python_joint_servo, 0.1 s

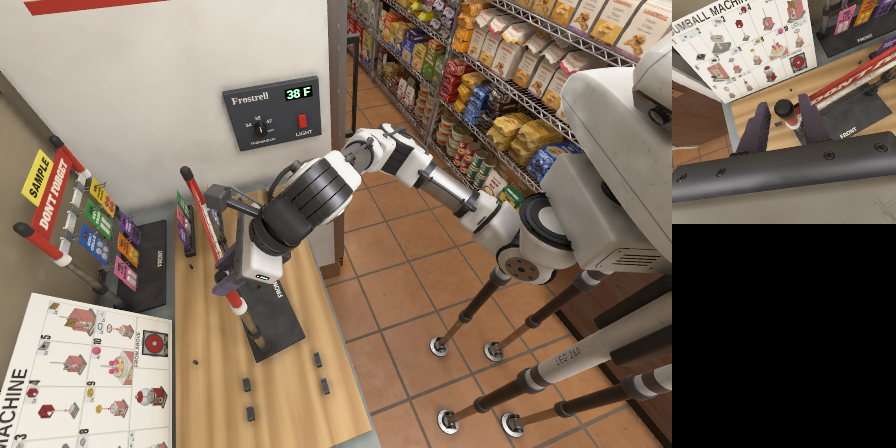R joints 37 104 -60 103 74 -90 54, 803 153 1260, 69 15 -71, 21 -98 -1, 34. Torso joints 668. Base. Camera 608 378 1683, 5 -62 -78, -100 -7 -1
arm.servo_j([0.643, 1.817, -1.042, 1.794, 1.286, -1.573, 0.939])
arm.gripper.move(0.034)
torso.move(0.668)
base.move(0.000, 0.000, 0.000)

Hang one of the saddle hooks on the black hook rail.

arm.servo_j([0.647, 1.835, -1.013, 1.793, 1.309, -1.597, 0.937])
